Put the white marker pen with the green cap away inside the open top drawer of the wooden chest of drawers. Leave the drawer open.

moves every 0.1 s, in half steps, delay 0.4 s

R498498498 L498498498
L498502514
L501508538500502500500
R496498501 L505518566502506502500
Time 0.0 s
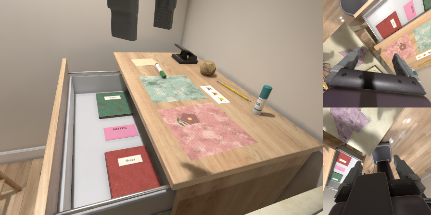C532 R485510233500600500458500409094e424420226 L500512317499600500542500591094e446411311

L506524590506512501500
L508528604508518503500
L507530610511522505493
L509530610513524504500
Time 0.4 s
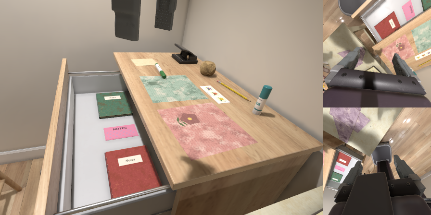C532 R485510233500600500458500409094e424420226 L500513322499600500543501590094e447411312

L508530608512524502494
L508530608512524502500
L507530610513524504493
L509532610513524504500
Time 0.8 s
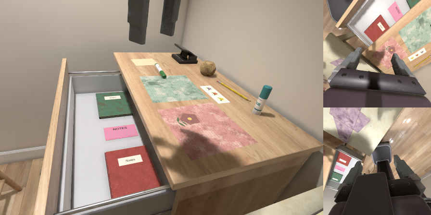C532 R485510233500600500458500409094e424420226 L502520344496600504555499584087e455416320

L508532608513524504494
L508532608513524504500
L508534608512524502494
L508536608512524502500
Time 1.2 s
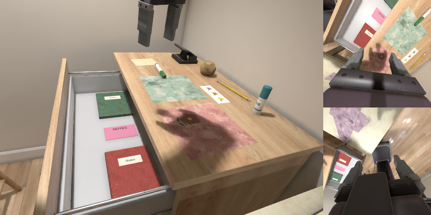C532 R485510233500600500458500409094e424420226 L504527367494599512569495572074e462422331

L508536606513524504494
L508536606513524504500
L510538606512524502500
L510542604512524502500
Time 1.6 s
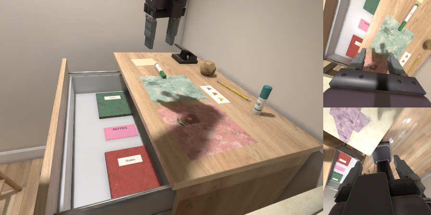C532 R485510233500600500458500409094e424420226 L506535389494598519581494559062e467432343

L507544602512524502500
L507550598512524502500
L508554594510520503500
L506554574508514501500
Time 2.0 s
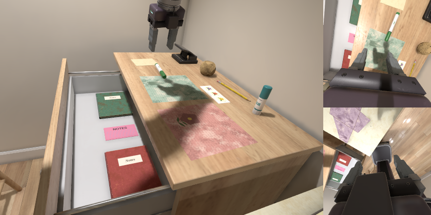C532 R485510233500600500458500409094e424420226 L508543411495596526590493544056e471445355

L503550550506508499500
L499534526506504499500
hold
hold
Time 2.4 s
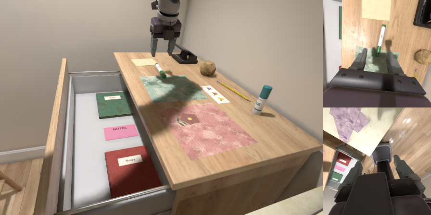C532 R485510233501600500458500409094e424420226 L509555432496595532595494529056e472463365

hold
hold
hold
hold
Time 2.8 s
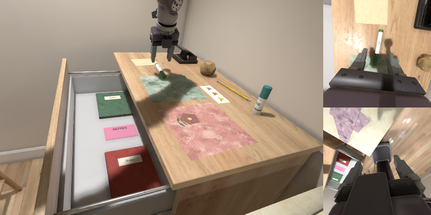C532 R485510233500600500458500409094e424420226 L510561437497594535596493526056e472474369

L498496498
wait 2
L498500498
L500512502
L503528504500502500482
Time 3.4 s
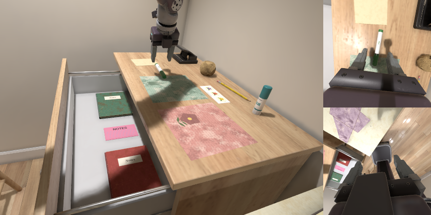C532 R485510233500600500458500409094e424420226 L510561437497594535596493526056e472474369

L501542510
L500548514500502500486
L498542512
L497530510500500498494
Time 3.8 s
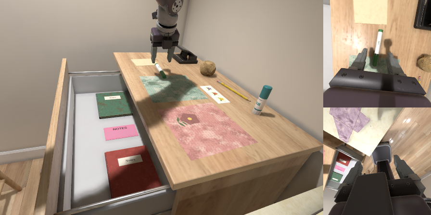C532 R485510233500600500458500409094e424420226 L510563437497594535596493526056e473475369

L499518506
L496510503
hold
hold
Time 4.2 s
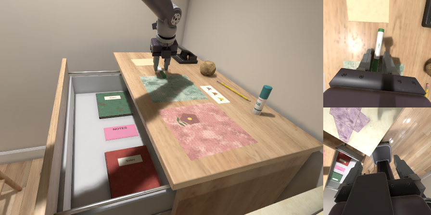C532 R485510233500600500458500409094e424420226 L511572440497594534597493525028e472488370

hold
L498498498500500500472
hold
hold
hold
